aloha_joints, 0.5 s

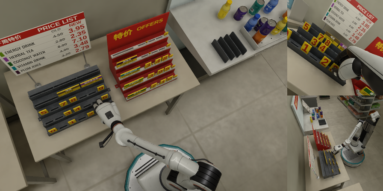R joints -24 -9 131 -96 27 97, 608 155 57, 40 -2 -92, 92 -6 40, 12, tips 24 69 172, 30 104 178, 5 101 178, -13 47 95, -28 47 89. Torso joints 262. Base. Camera 223 278 1353, 24 -28 -93, -58 -81 9
[-0.423, -0.154, 2.283, -1.669, 0.477, 1.685, 0.09, 0.024, 0.069, 0.172, 0.030, 0.104, 0.178, 0.005, 0.101, 0.178, -0.013, 0.047, 0.095, -0.028, 0.047, 0.089, 0.262, 0.000, 0.000, 0.000]

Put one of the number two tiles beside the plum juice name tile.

[-0.420, -0.153, 2.282, -1.672, 0.474, 1.687, 0.02, 0.026, 0.077, 0.168, 0.031, 0.098, 0.179, 0.005, 0.094, 0.180, -0.013, 0.046, 0.095, -0.027, 0.048, 0.089, 0.262, 0.000, 0.000, 0.000]
